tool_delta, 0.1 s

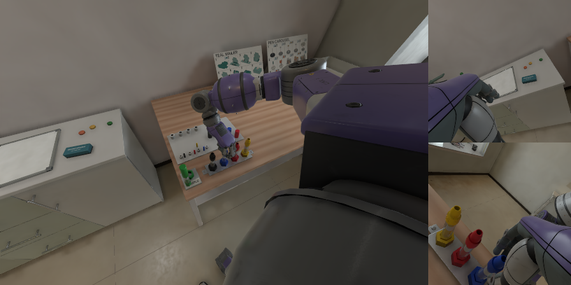R 44 478 357, 0 100 0, 68 0 -73, 31, tips 15 24 124, 23 70 126, 6 70 126, -10 40 66. L -468 132 17, 0 100 0, 71 0 -71, 96, tips 15 12 123, 21 -106 124, 4 -106 125, -13 -107 122. Base. Head -45 50. Camera 577, 0 77 64, 100 0 0

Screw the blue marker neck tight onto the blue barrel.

R500500500500500501499t500502500i500497500m500498500r500500500 L500500500 B500500500
